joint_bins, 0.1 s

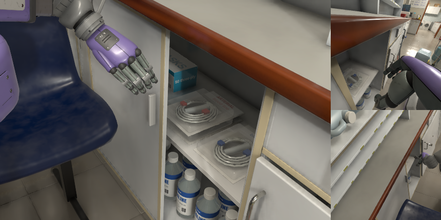R joints -89 70 54 -48 -82 153, 218 512 741, 36 36 -86, 75 -66 4, 54, tips 15 12 122, 21 81 123, 4 81 123, -12 81 120, -27 84 106. Torso joints 585. Camera 387 -157 1123, -14 81 -57, 98 19 3

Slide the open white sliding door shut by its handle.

124 130 142 130 121 137 110 128 129 128 128 127 128 128 125 128 128 125 128 128 126 129 128
